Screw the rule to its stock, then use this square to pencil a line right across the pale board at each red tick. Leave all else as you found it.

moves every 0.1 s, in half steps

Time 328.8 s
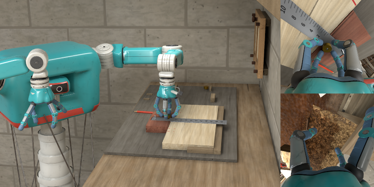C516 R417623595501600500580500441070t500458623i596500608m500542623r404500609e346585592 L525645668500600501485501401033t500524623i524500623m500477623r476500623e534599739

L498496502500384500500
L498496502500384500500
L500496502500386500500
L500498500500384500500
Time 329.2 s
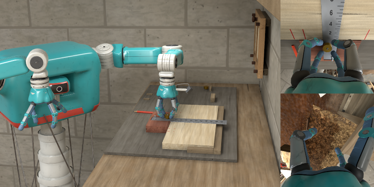C516 R417623595501600500580499441070t500458623i596500608m500542623r404500609e346585592 L525645669500600500565501424033t500524623i524500623m500477623r476500623e534599739

L498498500500384498500
L498496502502384500500
L498496502500386500500
L500496500500386500500
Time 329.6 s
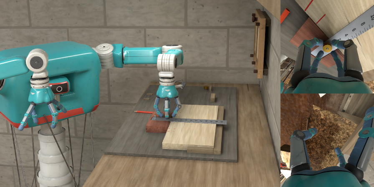C516 R417623595501600500580500441070t500458623i596500608m500542623r404500609e346585592 L525645669500600500600500500033t500524623i524500623m500477623r476500623e534599739

L500498502500386500500
L498498502500384500500
L498498502500384500500e500492502
L498496500500392500500
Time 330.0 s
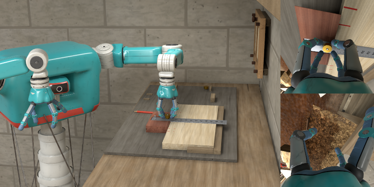C516 R417623595501600500580499441070t500458623i596500608m500542623r404500609e346585592 L525645669500600500566500575033t500524623i524500623m500477623r476500623e534598740

L498496500500432500500
L498498502500476500500
L500498502500496500500
hold
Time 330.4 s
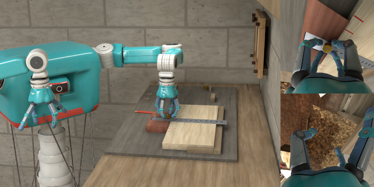C516 R417623595501600500580500441070t500458623i596500608m500542623r404500609e346585592 L525646669500600500549500587033t500524623i524500623m500477623r476500623e534598740

Lt500496500i497500500m500503500r503500500
L498496500500502500500i496500500m500504500r509500500
L498496500500504500500t500495500m500504500r504500500
L498496502500508500500t500495500i496500500m500504500r505500500
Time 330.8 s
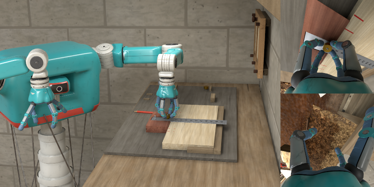C516 R417623595501600500580500441070t500458623i596500608m500542623r404500609e346585592 L525645668500600500551500586025t500519623i520500623m500480623r481500623e534598739

L500498502500510500500t500495500i496500500m500504500r504500500
L500498502500518500500t500501500i496500500m500504500
L498498500500534500500t500496498i495500498m500506498r506500497
L498498500500566500500t500486492i482500490m500519489r519500489
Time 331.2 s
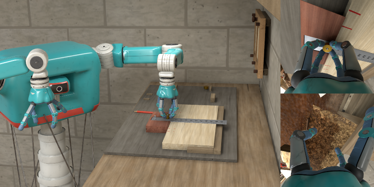C516 R417623595501600500580500441070t500458623i596500608m500542623r404500609e346585592 L525645668500600501568500573021t500517623i517500623m500483623r483500623e534598739

L498498502500596500500t500478487i472500481m500528481r529500480
L498496502500610500500
L498496502500614500500t500484491i479500487m500521487r522500486
L498496502498614500500i479500488r522500487
